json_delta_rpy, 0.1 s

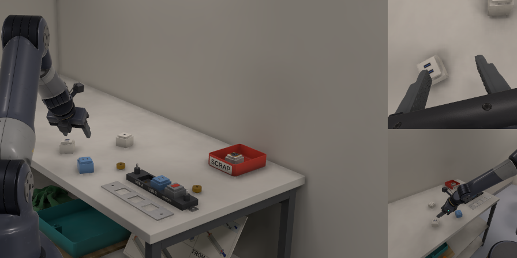R 474 519 77, 48 44 -75, 68 -73 0, 64. Base. Camera -328 -1209 772, 55 76 -34, 82 -58 3

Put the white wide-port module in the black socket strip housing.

{"arm": {"position": {"x": -7.7, "y": 6.9, "z": -3.2}, "rotation": {"roll": 0.0, "pitch": 0.1, "yaw": 0.4}}}
